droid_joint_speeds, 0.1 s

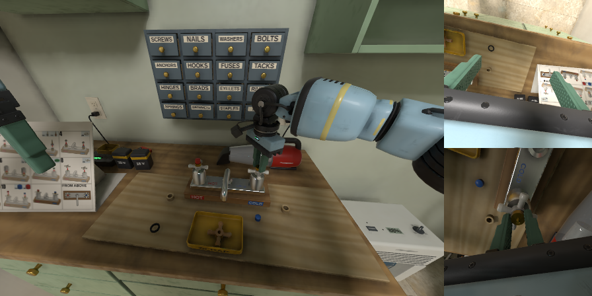R joints 131 13 -100 70 -73 90 -67, 573 -62 148, 0 0 -100, 84 54 0, 21. L joints 23 122 36 116 135 -102 42, 321 345 323, 0 0 -100, 0 100 0, 110. Torso joints 432. Base. Head 7 32. Camera 189 11 453, 84 11 -54, 12 -99 0

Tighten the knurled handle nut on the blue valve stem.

[0.07, -0.01, -0.12, -0.01, 0.11, -0.06, 2.02, 1.00, 0.00, 0.00, 0.00, 0.00, 0.00, 0.00, 0.00, 0.00, -0.001, 0.000, 0.000, 0.00, 0.00, 0.00]
